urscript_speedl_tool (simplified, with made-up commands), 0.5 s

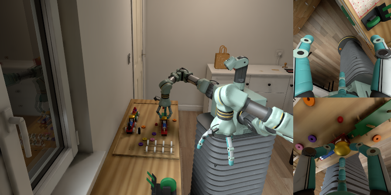R 132 806 1557, 0 100 0, 94 0 34, 42, tips 0 -29 146, 26 15 146, -25 14 146. L 297 566 795, 0 100 0, -96 0 29, 142, tips 0 82 147, 71 -41 147, -71 -41 147. Base. Camera 1697, 0 39 92, 100 0 0

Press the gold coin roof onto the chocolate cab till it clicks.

right: speedl(in_tool([0.000, 0.000, 0.000, 0.00, 0.00, 0.00]), a=5)
right: rq_move(201)
right: set_thumb([0.000, 0.005, 0.000])
right: set_index([-0.006, -0.003, 0.000])
right: set_middle([0.005, -0.004, 0.000])
left: speedl(in_tool([0.000, 0.000, 0.000, 0.00, 0.00, 0.00]), a=5)
left: rq_move(0)
left: set_thumb([0.000, 0.000, 0.000])
left: set_index([0.000, 0.000, 0.000])
left: set_middle([0.000, 0.000, 0.000])
set_base([0.000, 0.000, 0.000])
